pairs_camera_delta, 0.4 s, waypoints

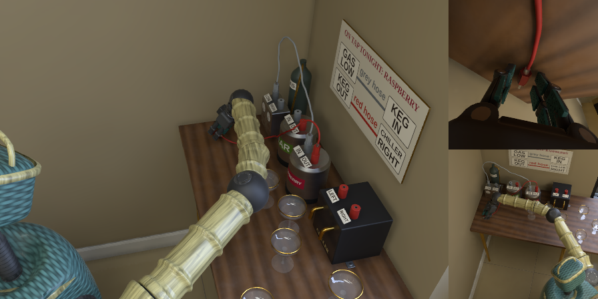R -25 -75 1766, -38 43 82, -66 50 -56, 42. Base. Camera 1139, 0 -75 -66

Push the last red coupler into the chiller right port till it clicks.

position x=+0 y=+3 z=+2 rotation rx=-0.1 ry=+0.0 rz=+0.0 grip=-10 | base forward=+0 left=+0 turn_left=+0.0
